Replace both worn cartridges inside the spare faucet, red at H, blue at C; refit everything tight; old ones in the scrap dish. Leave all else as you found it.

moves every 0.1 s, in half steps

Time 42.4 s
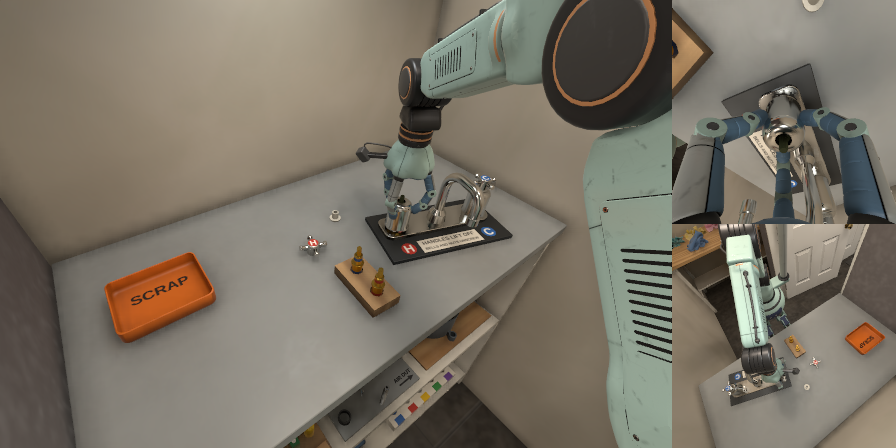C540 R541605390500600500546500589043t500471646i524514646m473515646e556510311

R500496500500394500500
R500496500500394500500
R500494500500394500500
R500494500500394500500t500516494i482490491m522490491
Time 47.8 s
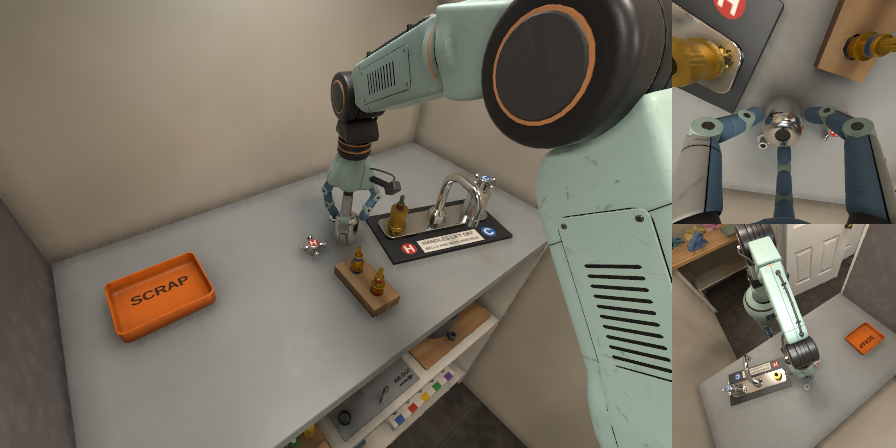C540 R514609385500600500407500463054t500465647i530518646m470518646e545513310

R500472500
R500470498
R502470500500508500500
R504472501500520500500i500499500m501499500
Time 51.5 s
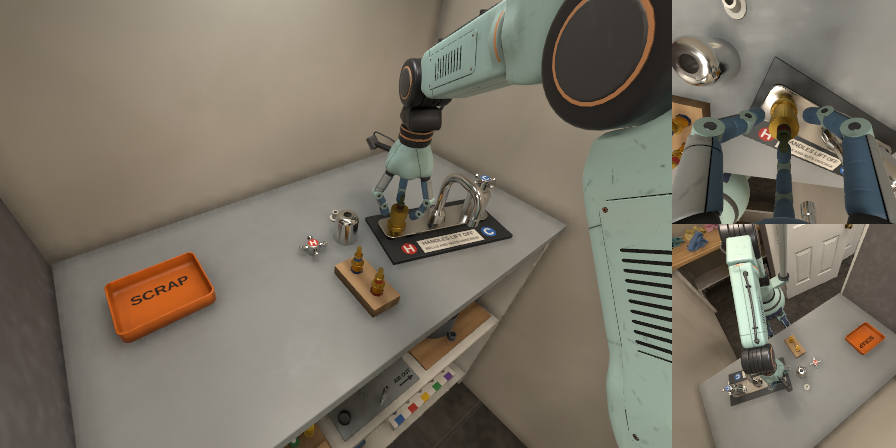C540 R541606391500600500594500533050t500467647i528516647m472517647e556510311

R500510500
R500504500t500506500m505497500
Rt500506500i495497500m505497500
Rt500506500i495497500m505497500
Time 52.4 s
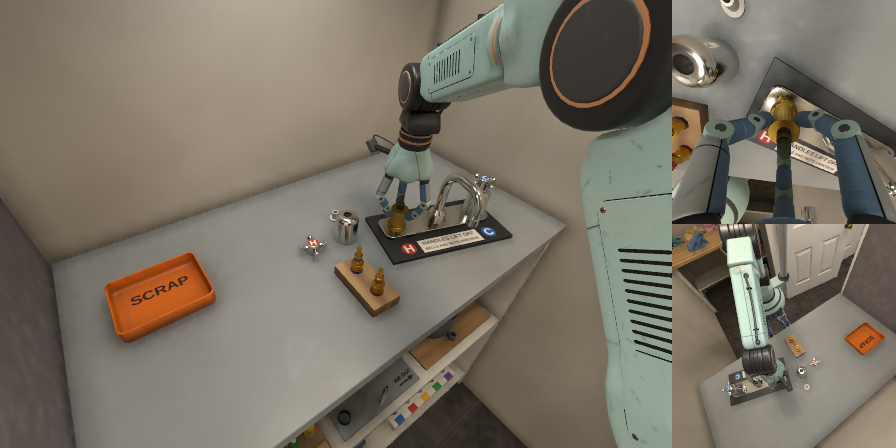C540 R541607391500600500594500533031t500477647i520511647m479512647e556510311

Rt500519492i478488488m524486487
Rt500520491i477487487m525486486
Rt500518492i479488488m524486487
hold
R502498500t500521490i476487485m526484484
Rt500523488i473485482m529483481
R504498501t500525487i470484480m532482479
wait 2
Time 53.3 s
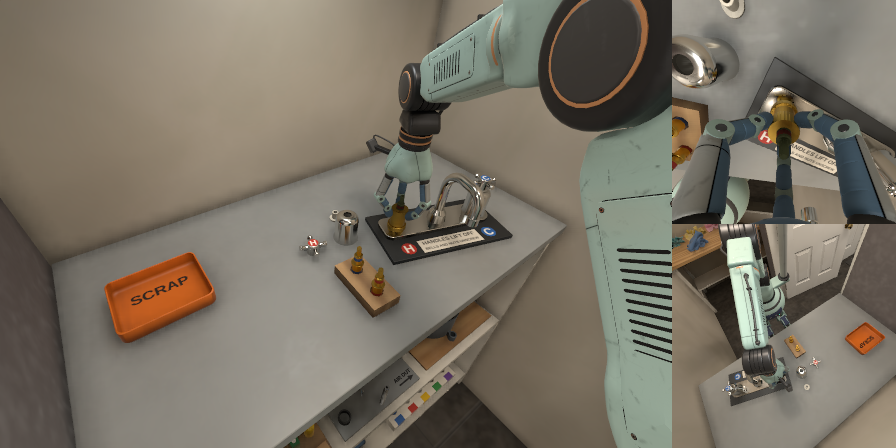C540 R541607391500600500594500533029t500478646i519511646m479512646e556510312

R504496501500488500500
R504496501502476500500
R504496501502460500500
R504496501500444498500
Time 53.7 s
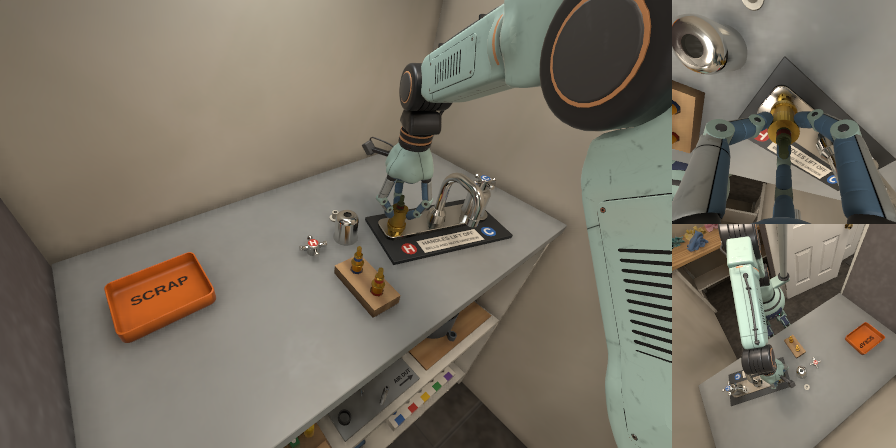C540 R541607391499600500585501553029t500477646i519510646m479512646e556510311

R504496501500424498500
R504496501502408500500
R504496501502400500500
R503496503500398500500
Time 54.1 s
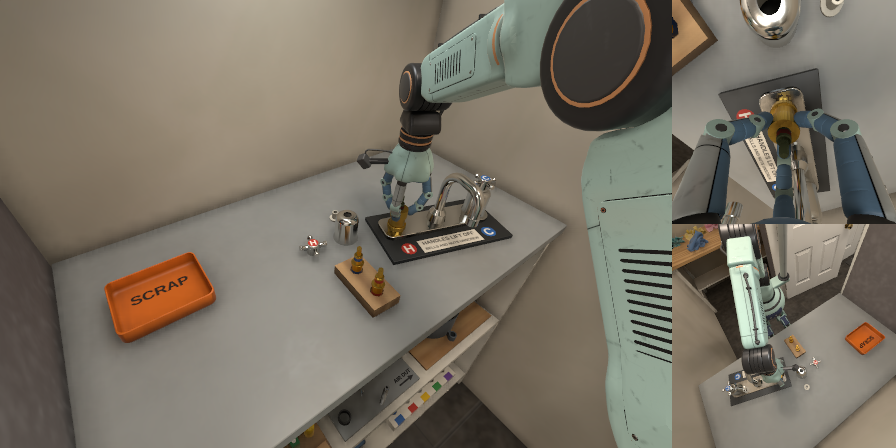C540 R541607390500600500533500595029t500477646i520510646m480512646e556510311

R503496503500398500500
R503496503502396500500
R503496503502398500500
R503496503502398500500i469486480m530481479
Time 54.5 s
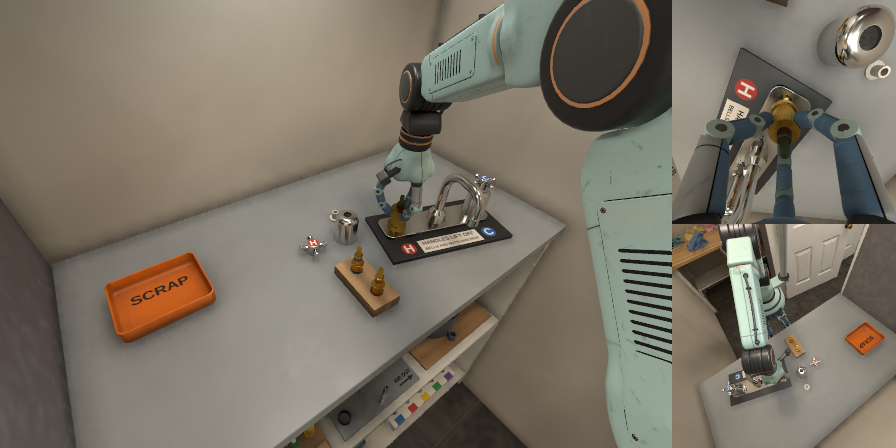C540 R541607390500600499459500591029t500478646i520510646m480512646e556510311

R503496505502396500500
R501496504502398500500
R501496504502398500500
R501496504502398500500
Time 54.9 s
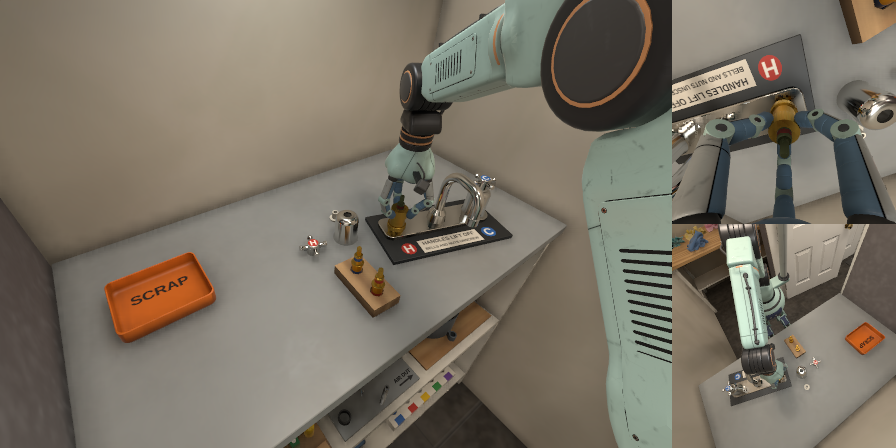C540 R541606390500600500407500537029t500478646i520511646m480512646e556510311

R501496504502398500500
R501496504500398500500
R501496504500398500500
R499496504502396500500
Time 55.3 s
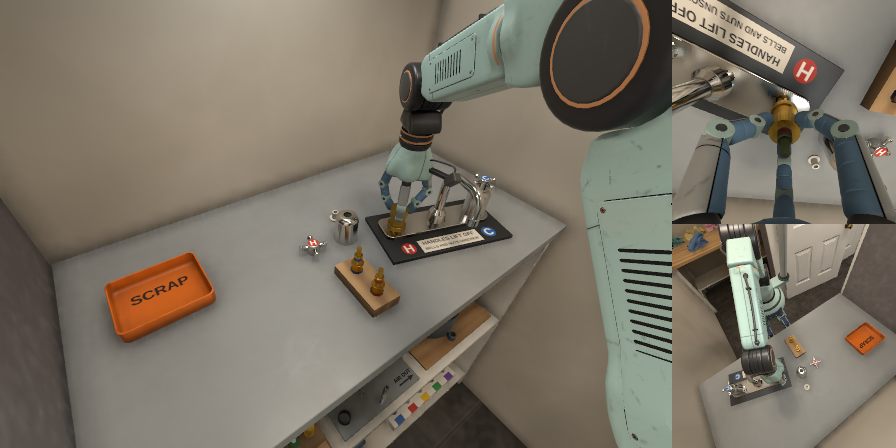C540 R542606390500600499407500463029t500478646i520511646m480512646e556510312

R500496502502396500500
R500496502500398500500
R500496502500398500500
R500496502500402500500
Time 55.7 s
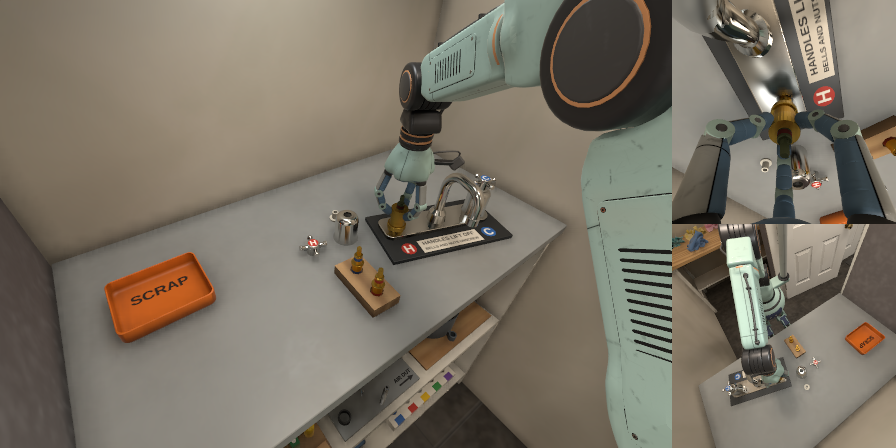C540 R542606390500600500458500409029t500478646i519511646m479512646e556510311

R500496502500418500500
R500496502500442500500t500519491i476488486m524485486
R500496500500470500500t500507498i491495497m509494497
R500496500500502500500t500499500i501500500m499500500
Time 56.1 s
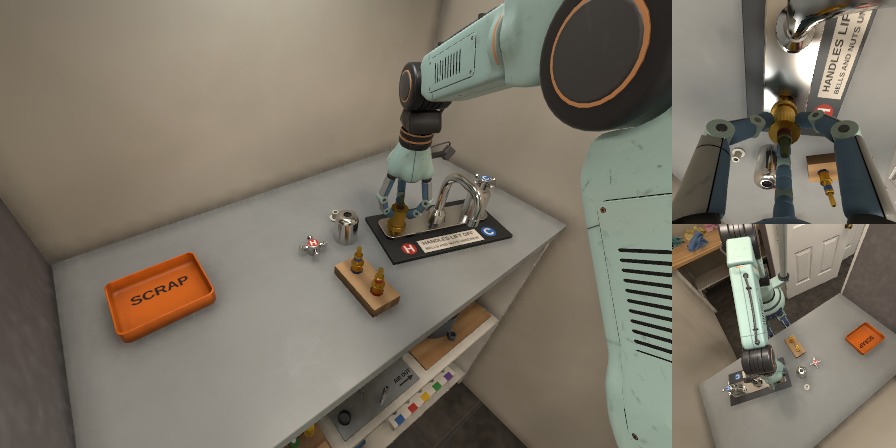C540 R542606391501600500492500400031t500477647i520512647m478512647e556510311

R500498500500546500500t500497500i503501500m498501500
R500498500500582500500t500495499i504502499m496502499
R500500500500600500500t500493499i504503499m496502499
R500500500500604500500t500495500i504503499
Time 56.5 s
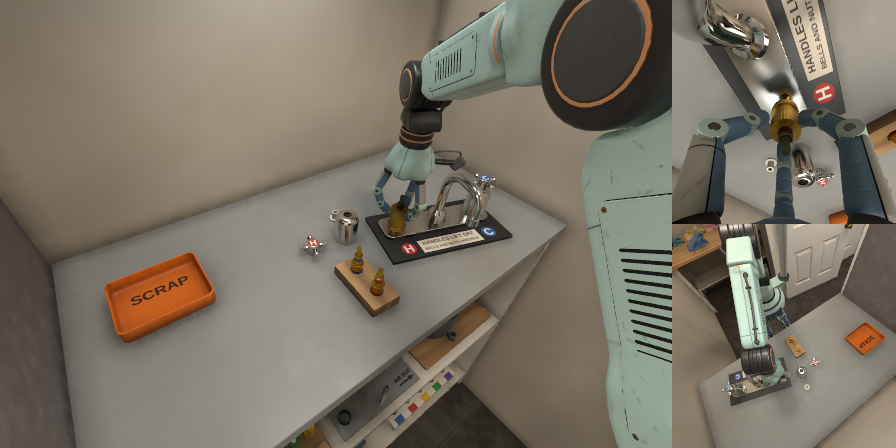C540 R542606391500600500436500423042t500471646i524514646m474515646e556510311

R500502500500602500500i502502500m499501500
R500500500500602500500
R500500500500602500500i500500501
R500500500500604500500
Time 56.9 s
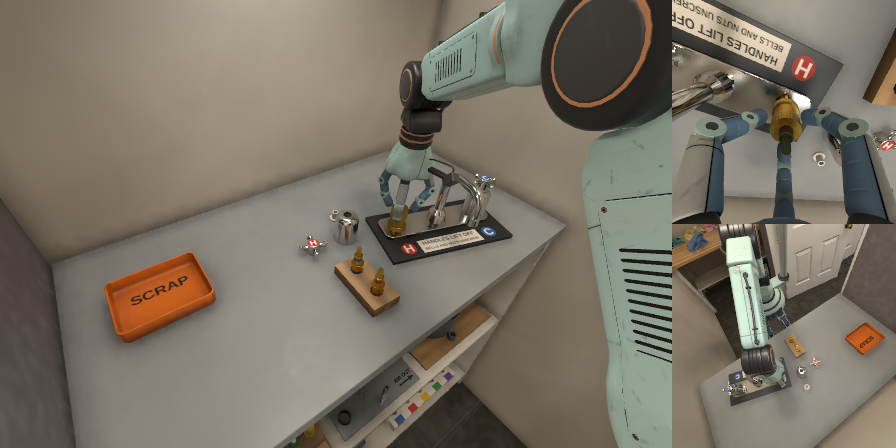C540 R542606391500600500401500489045t500470646i526516646m474515646e556510311

R500500500500604502500
R500500500500604502500
R500500500500602500500
R498500500500602500500
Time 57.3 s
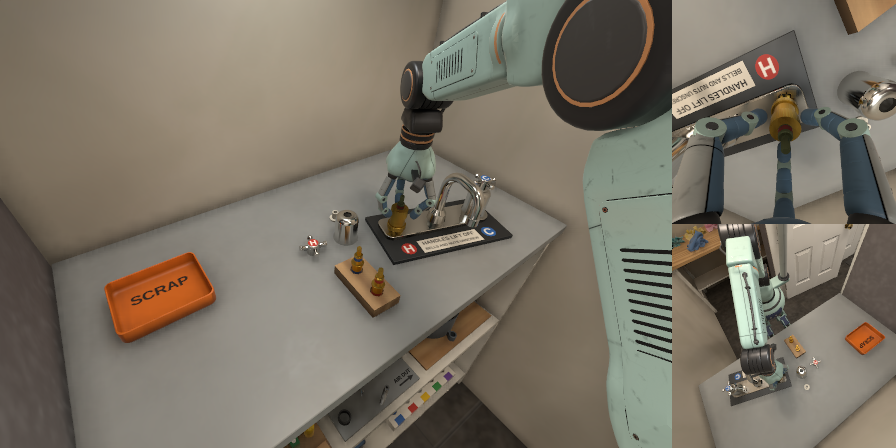C540 R542606391500600500421500562044t500470646i526515647m474515646e556510311

R498500500500602500500
R500500500500602500500
R500500500500602500500
R500500500500602500500
